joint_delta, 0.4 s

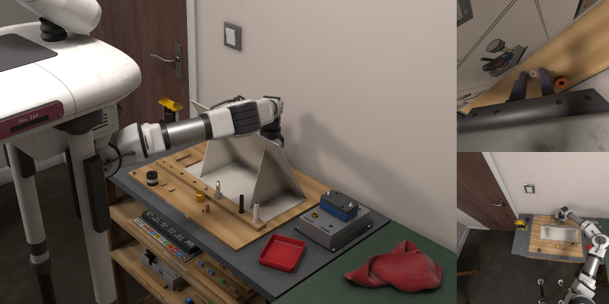R joints 34 99 -116 72 -72 68 -118, 860 -20 23, 0 0 -100, 49 87 0, 25. Torso joints 669. Base. Camera -409 -1055 1018, 63 60 -50, 69 -72 0

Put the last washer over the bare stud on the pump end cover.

R498500500498500501499495 B500500500
